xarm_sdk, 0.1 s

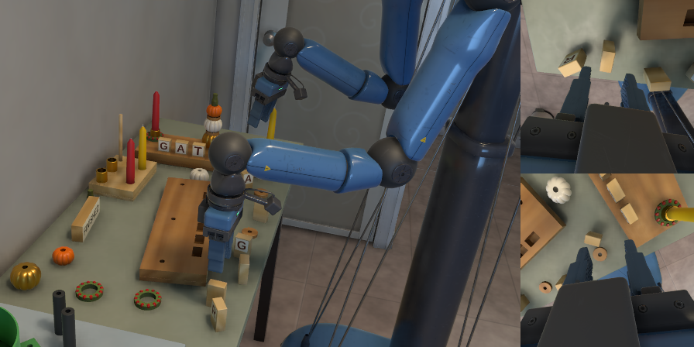R 357 -252 192, 20 -17 -97, -65 -76 0, 42. L 516 254 114, 0 0 -100, -41 -91 0, 40. Base. Camera 685 1208 803, -21 -86 -46, -98 18 11
right.set_servo_cartesian([357.5, -251.8, 192.4, -179.8, -14.9, -40.9])
right.set_gripper_position(383)
left.set_servo_cartesian([515.5, 254.3, 114.5, 179.8, -0.2, -24.5])
left.set_gripper_position(360)
base.move(0.0, 0.0, 0.0)

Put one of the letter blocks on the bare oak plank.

right.set_servo_cartesian([357.4, -251.8, 192.4, -179.8, -14.9, -40.9])
left.set_servo_cartesian([515.6, 254.1, 110.5, 179.9, -0.2, -24.4])
